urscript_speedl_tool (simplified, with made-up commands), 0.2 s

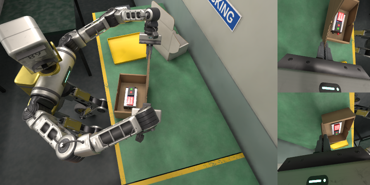R 34 684 296, 2 88 47, -100 -2 7, 2. L 57 685 625, -5 88 -47, -100 -2 7, 2. Base. Camera 881, 0 86 50, 100 -1 0

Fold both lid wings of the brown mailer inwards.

right: speedl(in_tool([0.001, 0.005, -0.004, 0.05, 0.00, 0.09]), a=5)
right: rq_move(255)
left: speedl(in_tool([0.003, 0.006, -0.003, 0.04, -0.01, -0.07]), a=5)
left: rq_move(255)
set_base([0.000, 0.000, 0.00])
